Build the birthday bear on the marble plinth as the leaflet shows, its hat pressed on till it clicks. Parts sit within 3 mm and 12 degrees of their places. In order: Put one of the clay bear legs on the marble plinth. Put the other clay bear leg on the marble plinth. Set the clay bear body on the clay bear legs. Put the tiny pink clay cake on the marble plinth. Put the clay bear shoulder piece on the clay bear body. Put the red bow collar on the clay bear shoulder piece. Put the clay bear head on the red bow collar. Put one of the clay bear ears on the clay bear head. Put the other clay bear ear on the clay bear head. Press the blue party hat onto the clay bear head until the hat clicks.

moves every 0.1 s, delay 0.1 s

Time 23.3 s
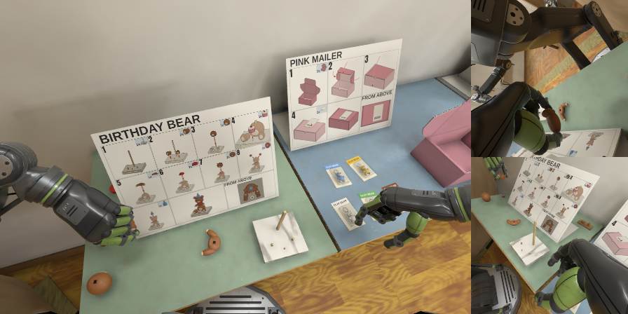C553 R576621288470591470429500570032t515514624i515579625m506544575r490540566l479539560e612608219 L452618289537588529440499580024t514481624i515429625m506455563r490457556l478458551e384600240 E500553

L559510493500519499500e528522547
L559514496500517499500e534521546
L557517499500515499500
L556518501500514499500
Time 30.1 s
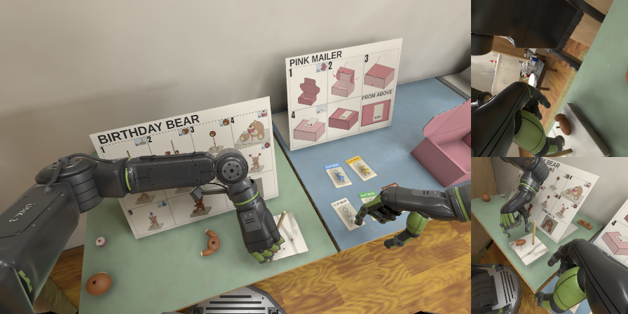C554 R575621287470591470429500570032t515514624i515579625m506544575r490540566l479539560e611608219 L520642288546589505492498600035t515487624i515419625m506456574r490460566l479461559e426593298 E500553

hold
L484496499500497501500t500491500i500505500
L468493499500493502500t500490500e466491492
L453490500500490502500t500496500i500505500e452487486
L445489500499488502500t500497500i500504500e444484479
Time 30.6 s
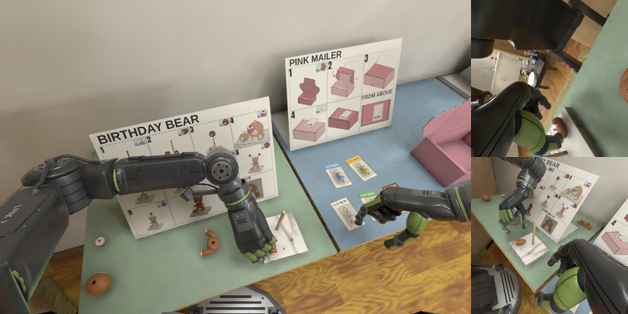C554 R575621287470590470429500570032t515514624i515579625m506544575r490540566l479539560e611608219 L511640288544590508485498599025t515480624i515423625m506456574r490460566l479461559e413591294 E500553

L442488499499487502500i500504500
L442487499499487503500t500501500i500501500
L442488499499487503500t500497500i500504500m500500499r500500499
L443489500498487503500t500499500i500502500m500501500r499500500
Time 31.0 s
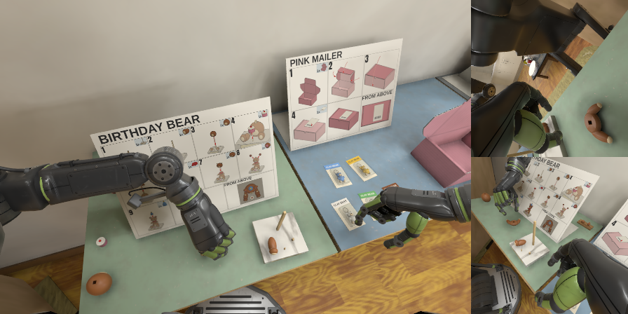C553 R575621287470590470429500570032t515514624i515579625m506544575r490540566l479539560e611608219 L487635288538591515466498594023t515479624i515426625m506456574r490460566l479461559e390582280 E500553

L442489500498487503500t500495499i500504499
L442488500498487503500t500501500i500499500m500500501r500500501
L442488500499487503500t500496500i500504500m500499500r500500499
L442489500499487503500t500491499i501509499m500500497r500500497l500500498
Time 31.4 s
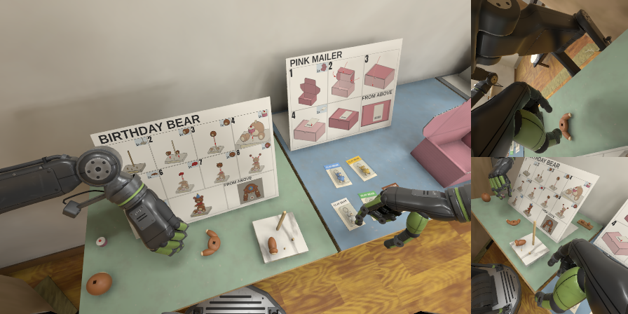C553 R576621287470590470429500570032t515514624i515579625m506544575r490540566l479539560e612608219 L461630289532593520448499585019t515477624i515429625m506457574r490460566l479461559e374570259 E500553

L443489501498487503500t501487497i502514497r500500497l501500497
L443488501498487502500t499504501i499496501m500500501r500500501l500500501
L443488502498487502500l500500502
L442489504497486503500t499510502
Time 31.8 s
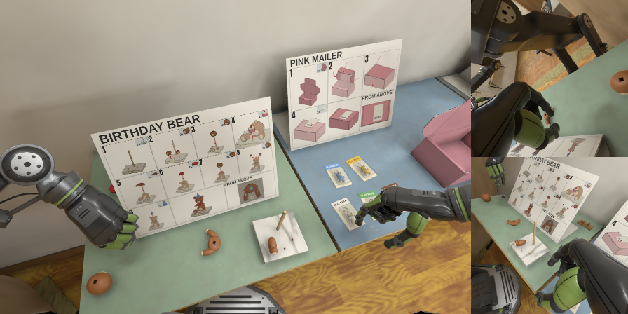C553 R576621288470591470429500570032t515514624i515579625m506544575r490540566l479539560e612608219 L439626289525594523434499575006t516468623i517438624m506457572r490460564l479461557e369559244 E500553

L445490510496483503500
L447490517496479503500
L451491527495474504500
L455493536494470504500
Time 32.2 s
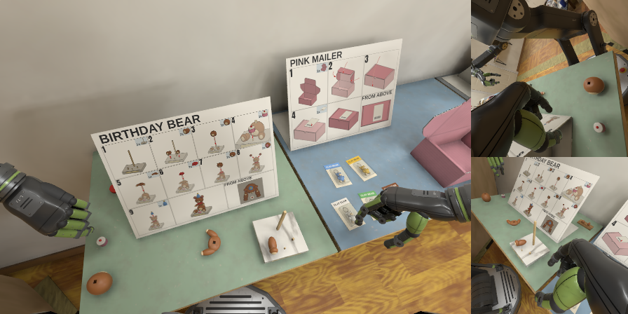C553 R576621288470591470429500570032t515514624i515579625m506544575r490540566l479539560e612608219 L415622293516596524417500556020t515478625i515429626m506457574r490460566l479461559e368550232 E500553

L463495545493467503500
L471497551492466502500
L479498556492464501500
L484500557492463501500
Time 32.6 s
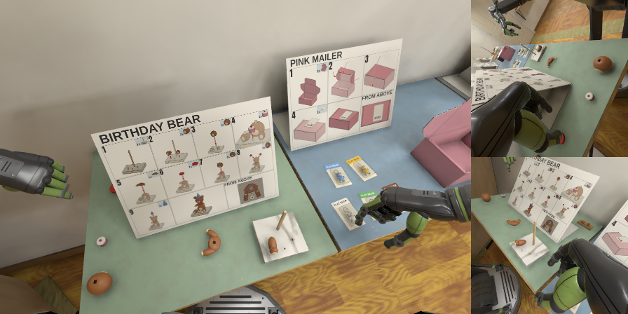C553 R576620288470591470429500570032t515514624i515579625m506544575r490540566l479539560e612608219 L397620310503599517401501511020t515478625i515429626m506457574r490460566l479461559e368554237 E500553

L489504556492462500500e505513533
L494509555493461498500
L500513551493461497500
L505519545493461496500
